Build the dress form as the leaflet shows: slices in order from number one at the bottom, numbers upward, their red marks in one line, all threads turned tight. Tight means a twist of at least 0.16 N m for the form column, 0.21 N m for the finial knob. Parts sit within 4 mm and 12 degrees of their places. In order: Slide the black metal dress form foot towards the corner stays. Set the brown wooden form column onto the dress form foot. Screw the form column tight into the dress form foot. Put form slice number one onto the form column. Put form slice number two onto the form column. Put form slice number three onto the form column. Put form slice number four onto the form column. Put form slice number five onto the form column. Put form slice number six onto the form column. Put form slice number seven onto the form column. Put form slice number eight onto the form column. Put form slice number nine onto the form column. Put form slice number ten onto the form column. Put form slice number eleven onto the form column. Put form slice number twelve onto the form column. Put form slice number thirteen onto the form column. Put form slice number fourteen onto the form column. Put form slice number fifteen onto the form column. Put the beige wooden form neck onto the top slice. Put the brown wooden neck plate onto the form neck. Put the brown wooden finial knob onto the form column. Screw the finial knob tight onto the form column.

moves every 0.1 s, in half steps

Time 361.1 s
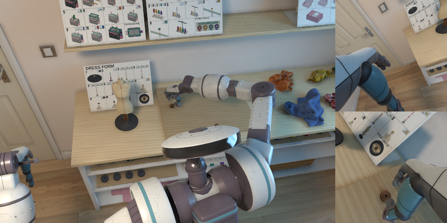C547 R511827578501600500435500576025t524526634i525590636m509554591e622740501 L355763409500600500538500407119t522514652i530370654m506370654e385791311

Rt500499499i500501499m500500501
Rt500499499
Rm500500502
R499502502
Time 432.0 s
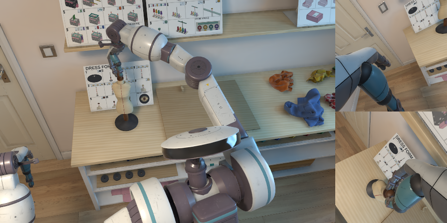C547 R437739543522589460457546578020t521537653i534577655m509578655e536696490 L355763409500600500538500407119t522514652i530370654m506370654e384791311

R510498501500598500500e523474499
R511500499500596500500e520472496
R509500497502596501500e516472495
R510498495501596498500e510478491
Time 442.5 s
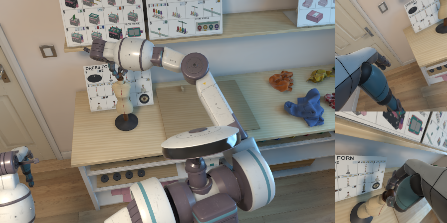C547 R438739542499600501561500580015t518541652i535575654m508577654e532684483 L355763409500600500538500407119t522514652i530370654m506370654e384791311

R499500496498538499500e456542498
R501500498500536500500e456546500
R501502498501532498500e461542495
R499502496498526499500e465538497
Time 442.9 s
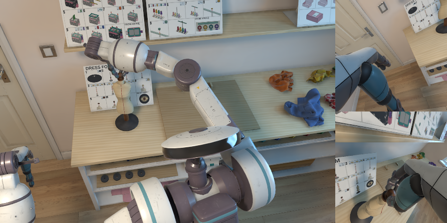C547 R438739542499600501576500565015t517542652i536575655m508578654e524693482 L355763409500600500538500407119t522514652i530370654m506370654e384791311

R499502496498516499500t510526491m500486494
hold
hold
Rt511525491i495485494
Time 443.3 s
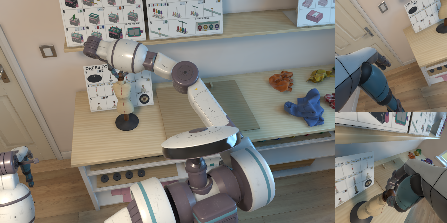C547 R438739542499600500580500560014t517542652i536575655m509578654e521695482 L355763409500600500538500407119t522514652i530370654m506370654e384791311

Rt509521493i496488495m499488495
R496500499500500500500t504508498i498495498m500495498
R496498499500498500500t500499500i501500500m501500500
R498498499500494500500m501500500
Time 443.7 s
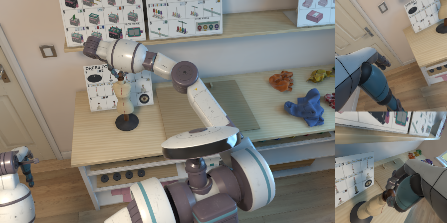C547 R438739542500600500580500560017t517541652i536577655m509579654e521695482 L355763409500600500538500407119t522514652i530370654m506370654e384791311

R498500499500490500500t500499500i500501500m500500499
R498500499500470500500t500499500m500500499
R498500499500448500500t500498500i499502500m500502500
R501500503499432502500t501493500i499507499m500506500
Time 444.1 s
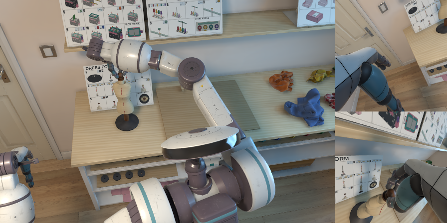C547 R437739542500600501561499580022t517539652i536579655m509583654e529693485 L355763409500600500538500407119t522514652i530370654m506370654e384791311

R501500503497426501500t502492501i499509499m500508500e593482536
R501500503497422501500t503493501i498507500m500507500
R502500501499424502500i499502501m500501500
R502500501499450502500t502498500m500497500
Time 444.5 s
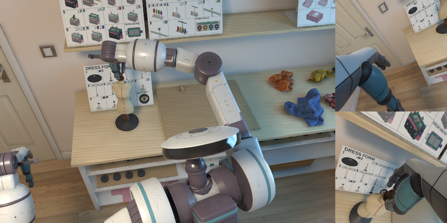C547 R438739542501600500511500599036t520531653i534587655m509589654e547691493 L355763409500600500538500407119t522514652i530370654m506370654e384791311

R502500501499480502500t501499500
hold
hold
hold
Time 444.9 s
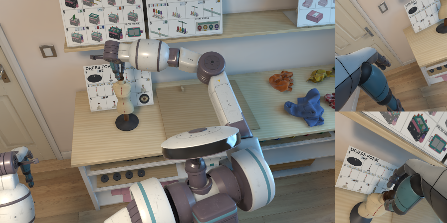C547 R437739542500600500507500600035t521531653i534586655m509586654e550691494 L355763409500600500538500407119t522514652i530370654m506370654e384791311

hold
hold
R501502503
hold
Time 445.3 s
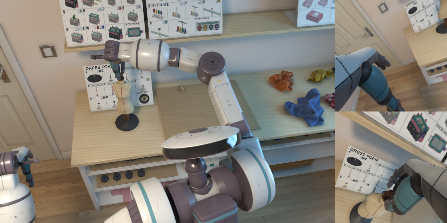C547 R438739542500600500507500600035t521531653i534586655m509586654e550692494 L355763409500600500538500407119t522514652i530370654m506370654e384791311

hold
hold
hold
R505500497500502500500t500502500i499495499m500497500
R509500499500504500500t501504500i499493499m500495500
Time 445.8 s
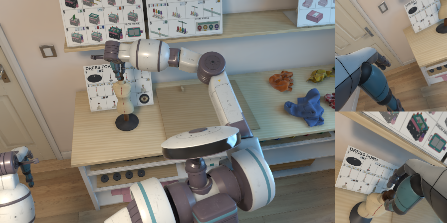C547 R438739542500600500508500600032t521531653i534583655m509585654e550692494 L355763409500600500538500407119t522514652i530370654m506370654e384791311

R506500500500504500500
R504500501500506500500t500503500i500496500m500495500e499492496
R500500500500506500500t500503500i500497500m500495500
R499500497500506500500t500503500i500502500
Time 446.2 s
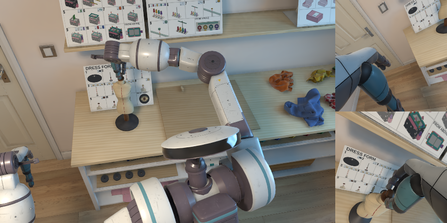C547 R439739542500600500512500599023t521535653i534579654m509578654e550690494 L355763409500600500538500407119t522514652i530370654m506370654e384791311

R499500497500506500500t500503500m500495500
R500500500500506500500t500504500m500499500
R500500500500508500500t500501500m501500500
R501500498500512500500t501507498i500497499m500496498
